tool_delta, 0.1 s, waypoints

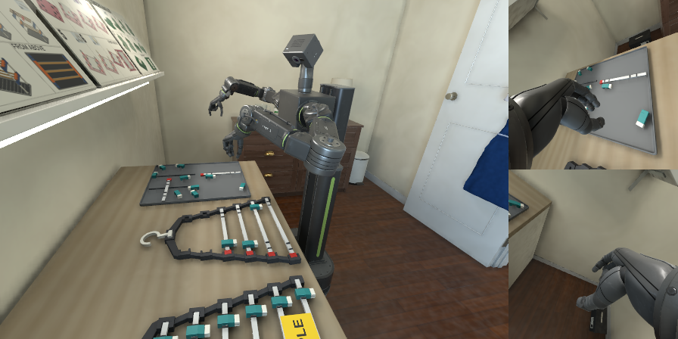R -226 300 1428, 0 100 0, -100 0 7, 36, tips 13 6 105, 12 72 106, 5 36 62, -8 34 56, -18 33 50. L -68 344 870, 0 100 -1, 78 -1 -62, 19, tips 13 -24 104, 20 -55 105, 5 -56 105, -8 -33 55, -18 -33 50. Base. Camera 523, 2 42 91, 100 -4 0

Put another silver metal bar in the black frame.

R500500500500500500501t500500500i500500500m500500500r500500499l499500499 L526458532501500521501t500502501i500499500m500500500r500500500l500500500 B500500500
